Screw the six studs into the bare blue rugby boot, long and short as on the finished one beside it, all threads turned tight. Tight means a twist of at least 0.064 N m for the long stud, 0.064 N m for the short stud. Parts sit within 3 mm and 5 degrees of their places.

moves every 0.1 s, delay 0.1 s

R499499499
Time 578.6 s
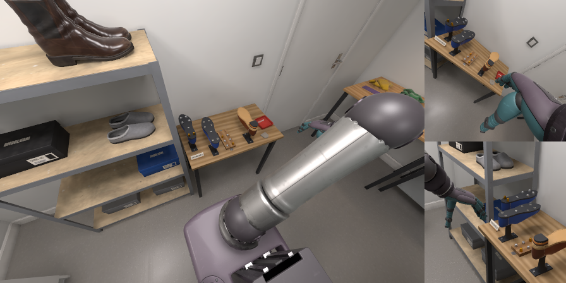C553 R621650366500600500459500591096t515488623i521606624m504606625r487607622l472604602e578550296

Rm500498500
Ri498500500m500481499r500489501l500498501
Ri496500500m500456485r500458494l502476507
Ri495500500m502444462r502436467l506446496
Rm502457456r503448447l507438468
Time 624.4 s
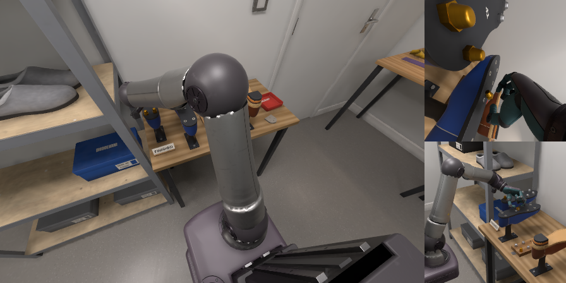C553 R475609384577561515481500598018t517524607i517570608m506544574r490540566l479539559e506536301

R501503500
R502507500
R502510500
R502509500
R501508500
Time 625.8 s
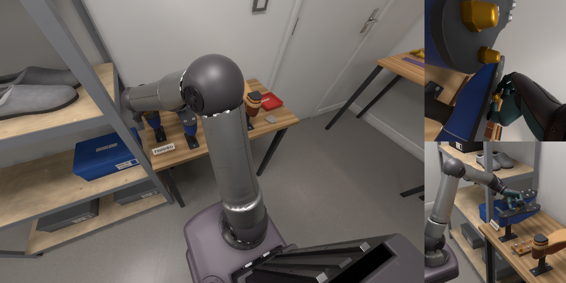C553 R475613384577561515481500598012t517528607i518565608m506544574r490540566l479539559e505537302

Rt500502500i500495500
Rt500503500i500495500
Rt500500499i500499499
Rt501502498i501498498m500500497r500500497l500500498
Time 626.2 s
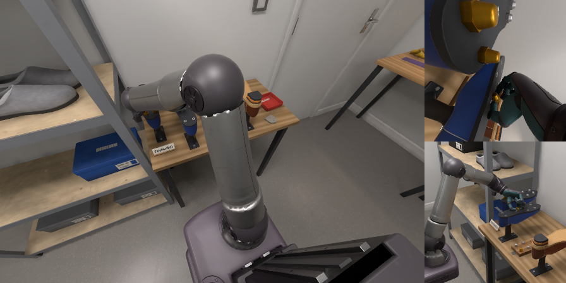C553 R475613384577561515481500598008t517530607i518561608m506544574r490540566l479539559e505537302

R502498500
R502495500t501504499i501496499m500500497r500500497l501500497
R501492500t500502500i500497500m500500497r500500497
R501489500m500500497l500501498
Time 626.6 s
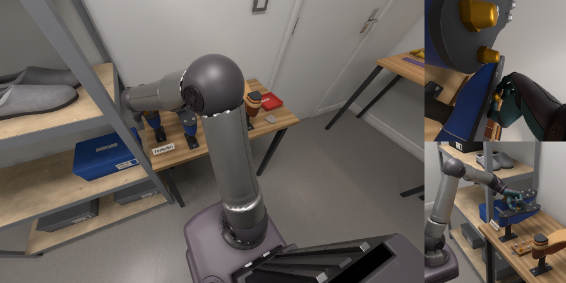C553 R475613384577561515481500598007t518531606i519561607m506544571r490540563l479539557e505537302

R501486499i500497499r500501498
R501484499
R501487499
hold
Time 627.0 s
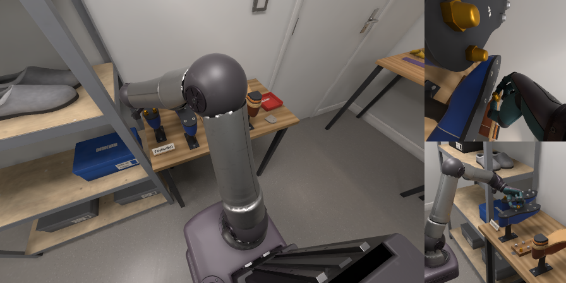C553 R475609384577561515481500598007t518531607i518561608m506544568r490541561l478540555e506536301

hold
hold
hold
R505498501500500504500
R508497503499500507500
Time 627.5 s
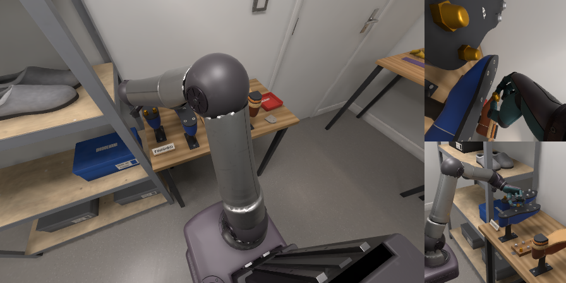C553 R475607384577561515481500598007t518531607i518561608m506544568r490541561l478540555e506536300

R513496505499501512500
R516496506499501516500
R519496508499501520500
R522498510499501522500
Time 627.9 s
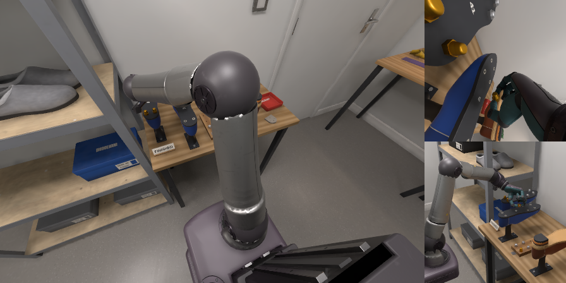C553 R477607385572568514481499598007t518531607i518561608m506544568r490541561l478540555e511534298

R524500511499502524500
R525502511499503525500
R525504511500504525500
R524507512501504525500
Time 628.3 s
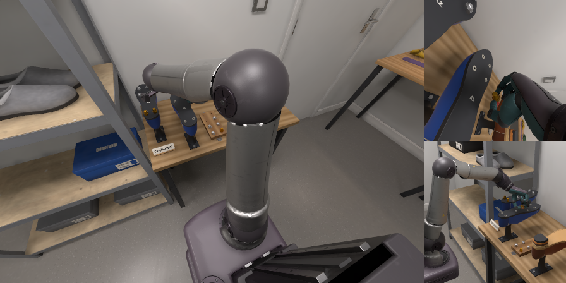C553 R483607388554583512484497599007t518531607i518561608m506544568r490541561l478540555e518531292

R522510512501504525500
R521513512501505525500
R520514512502505525500
R518516512502506525500
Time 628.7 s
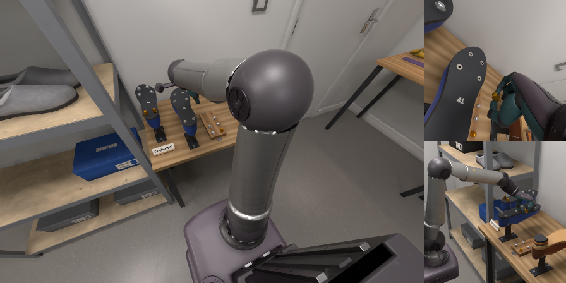C553 R490611393526596510491492599007t518531607i518561608m506544568r490541561l478540555e522530289

R515518512502506525500
R513520512502507525500
R512521512503507524500t499501499i501496498
R511521512504508524500
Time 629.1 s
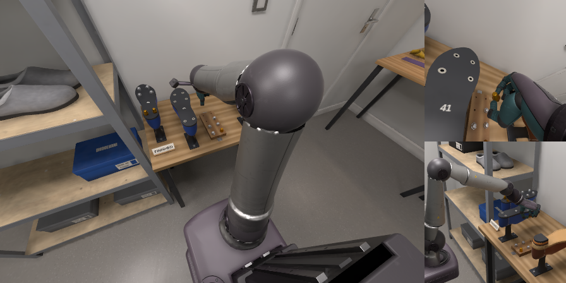C553 R493617397500599511500489599007t518531607i518561608m506544568r490541561l478540555e525530289

R511522511504508524500
R510522511504509524500
R509522511504510523500
R509522511505510522500
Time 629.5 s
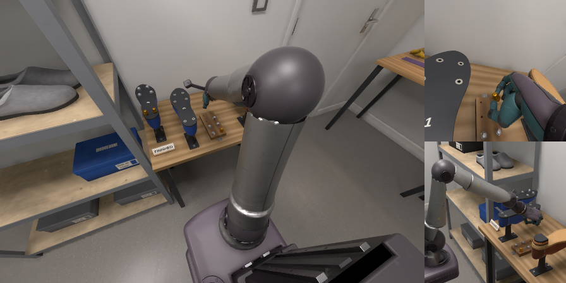C553 R495624401475595516512487598006t518531607i518561608m506544568r490541561l478540555e528531294

R509522511505511522500
R509523511505512522500
R509523511506513521500e503511528
R508524512506514520500e499513530
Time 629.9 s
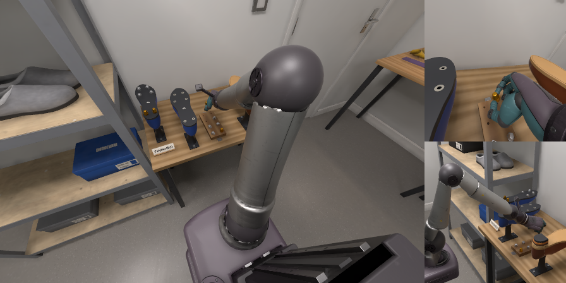C553 R497631405457587523525487596006t518531607i518561608m506544568r490541561l478540555e532534301

R508523512506514519500e497514531
R508522512507514518500e497516531
R508518511507513515500e497515528
R507515510506512512500
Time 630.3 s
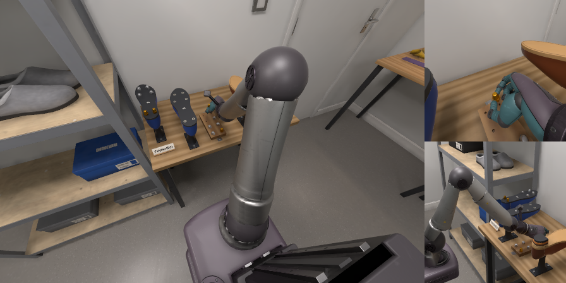C553 R499639410442572538544489589006t518531607i518561608m506544568r490541561l478540555e532538311

R506514509505510509500
R505514507503508507500
R503516504501505505500
R502515502499503503500
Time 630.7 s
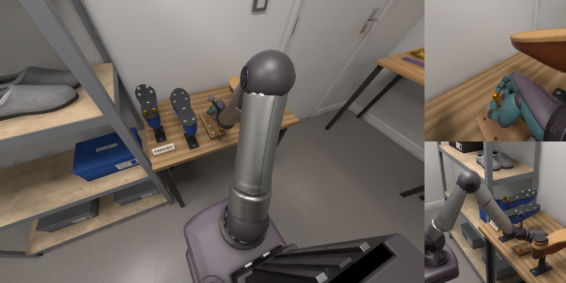C553 R501643413439563548554489583006t518531607i518561608m506544568r490541561l478540555e531542319

R501511500
hold
R500502499499500500500
hold
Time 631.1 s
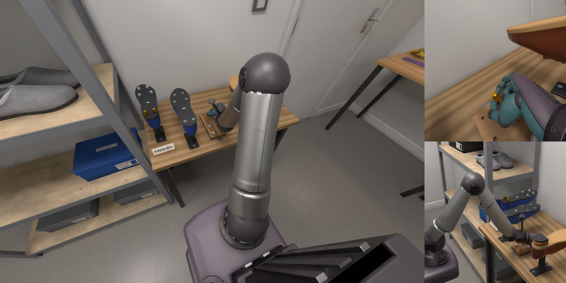C553 R501647414439561550558492581006t518531607i518561608m506544568r490541561l478540555e531545322

hold
hold
R500502499499500499500
R500505499498500498500
R500508500498500498500
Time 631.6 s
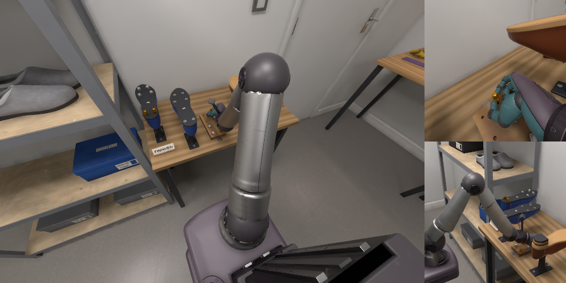C553 R501648414439562549557492581006t518531607i518561608m506544568r490541561l478540555e531545322

R500508501
R500508501499500499500
R500506501
R501505500
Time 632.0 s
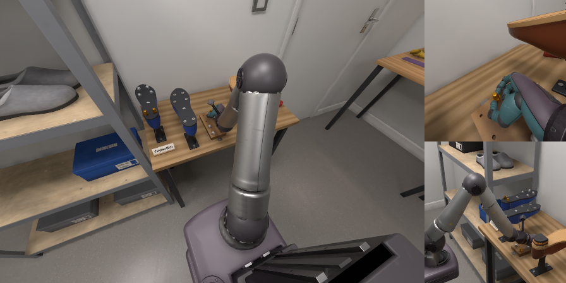C553 R501651414440564548557493582006t518531607i518561608m506544568r490541561l478540555e530546323

R501504500
hold
R500503499
Rm500500499l501500499
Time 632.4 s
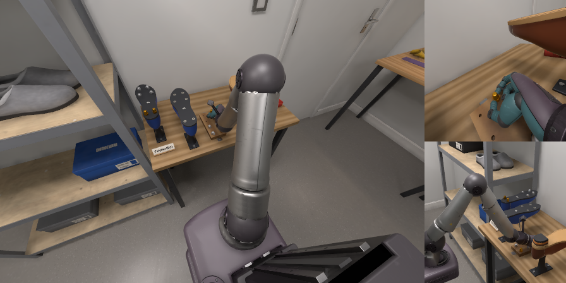C553 R501652415440564548557493582006t518531607i518560608m506544568r491541560l478540555e530547325

Rt499502499r499500500
Ri500496498m500501498r499501499l500500498
Rt499503498m500501498l500501498
Rr500501499
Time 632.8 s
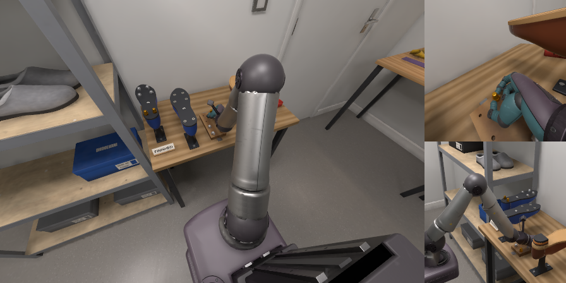C553 R501652415440565548557493582006t518531607i518560608m506544567r490542559l479540554e530547325

Rm500500498r500500499
R500502499
hold
hold
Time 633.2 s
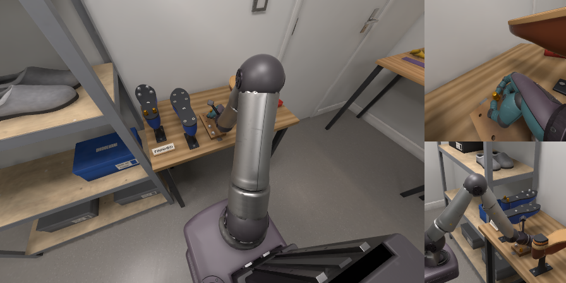C553 R501652415440565547557493582006t518532606i518560607m506544565r490542558l478541553e530547325

R500502498
hold
hold
R501502498
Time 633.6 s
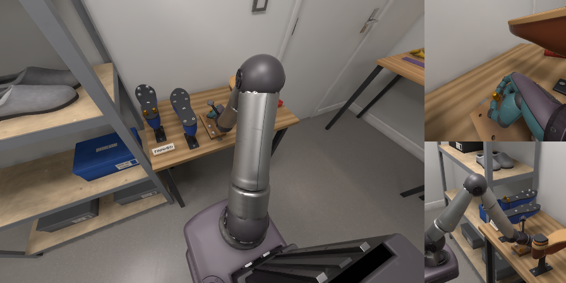C553 R501652415440565548557493582006t518532606i518560607m506544564r490542558l478541553e530547325

hold
hold
R501502499
hold
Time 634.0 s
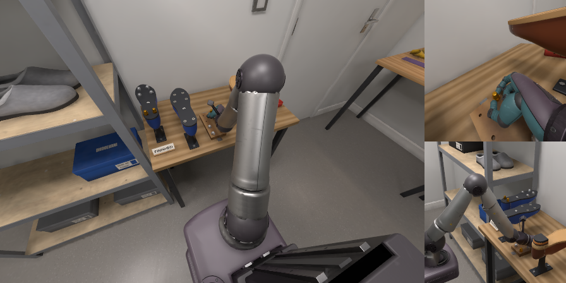C553 R501652415440565548557493582006t518532606i518560607m506544564r490542558l478541553e530547325

hold
R500502499
hold
hold
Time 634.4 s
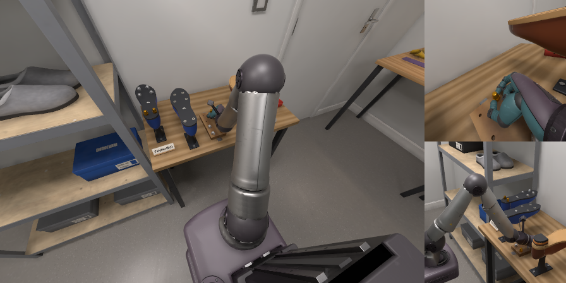C553 R501652415440565548557493582006t518532606i518560607m506544564r490542557l478541553e530547325

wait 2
R500502500
R499502499
hold
R499502498
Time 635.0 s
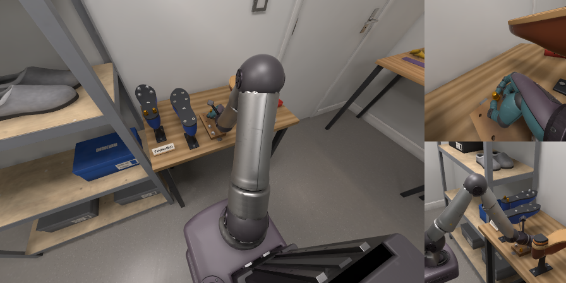C553 R501652415440565548557493582006t518532606i518560607m506544564r490542557l478541553e530547325

R500502497
R501502497
R502502497
R502502498
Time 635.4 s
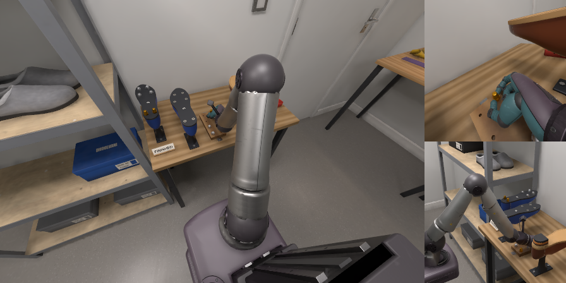C553 R501652415440565548557493582006t518532606i518560607m506544564r490542557l478541553e530547325

R502502499
R502502500
R501502500
R500502501
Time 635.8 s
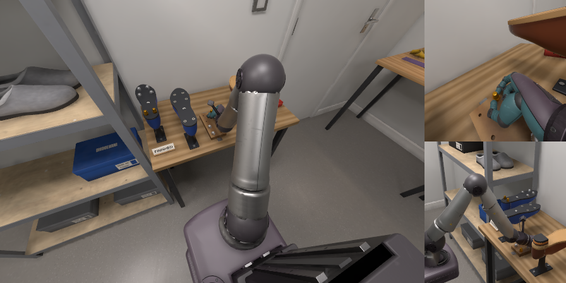C553 R501652415440565547557493582006t519532606i518560607m506544564r490542557l478541553e530547325

R499502500
hold
R500502498
hold
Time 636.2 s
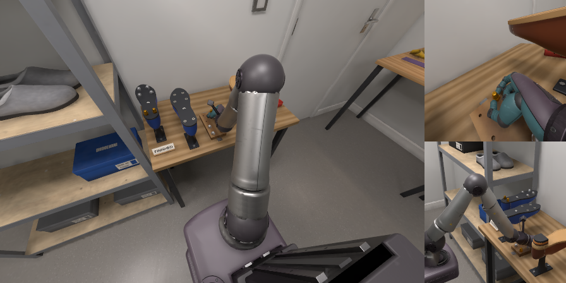C553 R501652415440565548557493582006t519532606i518560607m506544564r490542557l478541553e530547325

hold
hold
Rt499501499i501498499
Rt500499500i500499500
Rt500498500i500502500
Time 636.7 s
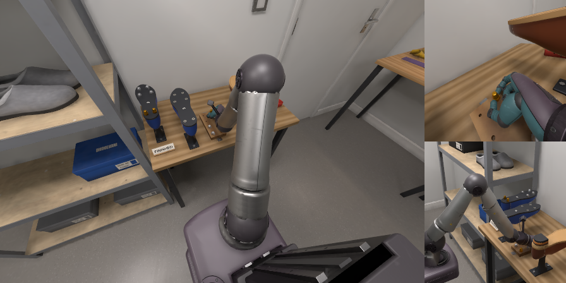C553 R501652415440565548557493582006t519532606i518560607m506544564r490542557l478541553e530547325

Rt500495501i499504500
Rt499493501i499509500m500500502r500500502l500500502
Rt498492501m500499506r500499503
Rt497493501m500499507r500498508l501497503
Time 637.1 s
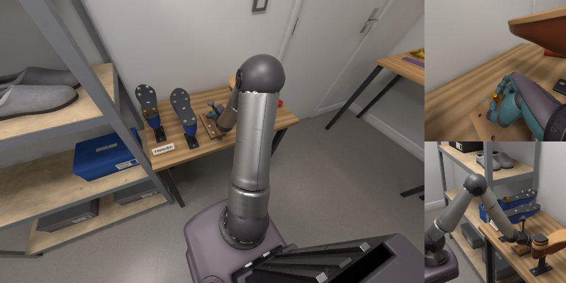C553 R501652415440565548557493582012t520528607i518565607m506544565r490542557l478541553e530547325

Rt496495499i500501500m500500506r500498509l501498503
R499500498m500500504r500499509l500500503
R499498499t497498499m500500503r499500509l500500503
R499494499t498500499
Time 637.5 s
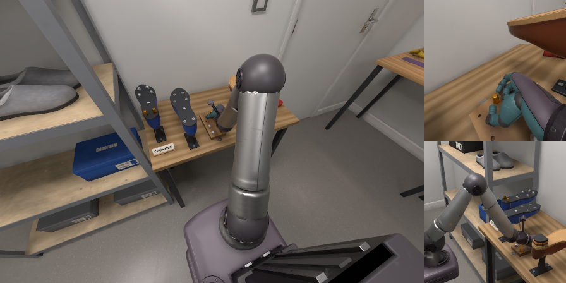C553 R501651415441565548557493582021t517521606i517570608m506544572r491540563l479539557e530546324

R499489499t499501500r499501507
R499484499t501503500l500500501
R500479499t502503501r500500501
R500480499r501500496
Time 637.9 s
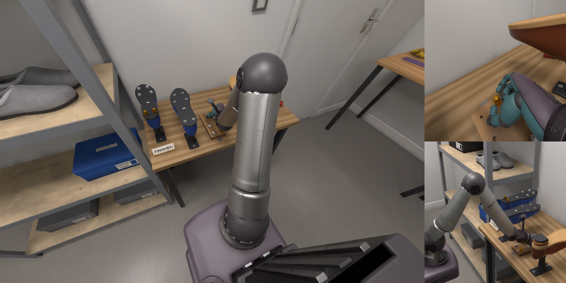C553 R501649414440565547557493582020t515522606i517569608m506543574r489540571l479539559e530545322

Rr501500495
hold
hold
hold
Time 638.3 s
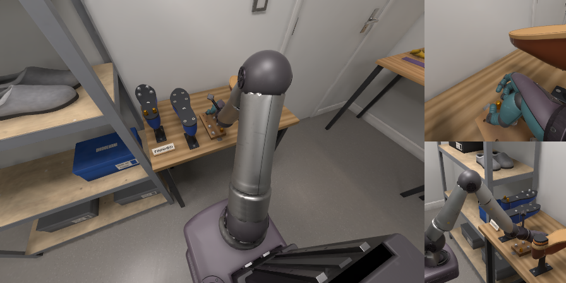C553 R501644414440565548557493582018t517524607i517569608m506543574r490541567l478539559e530542318

R501497499500498496500
R501495499499496491500t500503499i500497499m500500499r500500498l501500499
R501493500498493486500t500501500i499500500m500500501r499500500l501500500
R500492500497491482500t500502499i500498499m500500499r500500499
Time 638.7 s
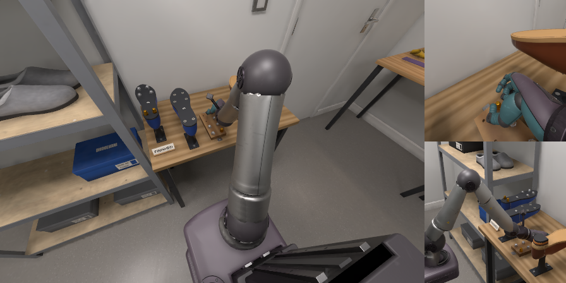C553 R501643414443568546555490583016t517525606i517568607m506543574r490541566l479539559e529542317

R500491500497489481500t500499500i500500501m500500501r500500501l500500501
R500491499496488480500t500501500i500498500m500500499r500500499l500500499
R501491499496487480500t500500501i500500501m500500501r500499500l500500501
R501492499496487481500
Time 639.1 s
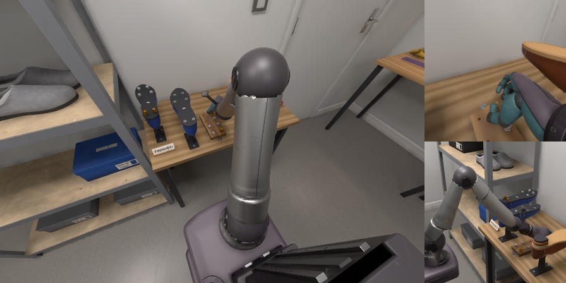C553 R502641414453581537542483589015t517526606i517567608m506543574r490540566l479539559e526539314

R500492500496486482500r500500501l500500501
R500494500496485482500
R500494500495484483500
R500496500495484484500
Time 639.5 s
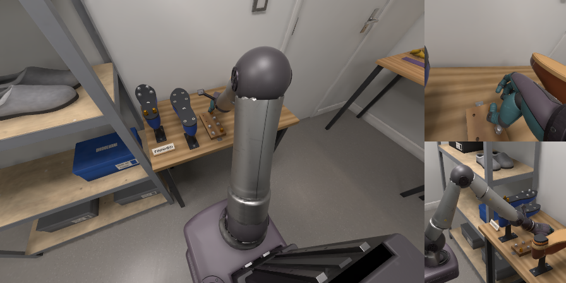C553 R502640414466590526523481595015t517526607i517568608m506543575r490540566l479539560e526538311

R501496500495483485500
R501497500495482485500
R501498500495481486500
R501498500496481487500
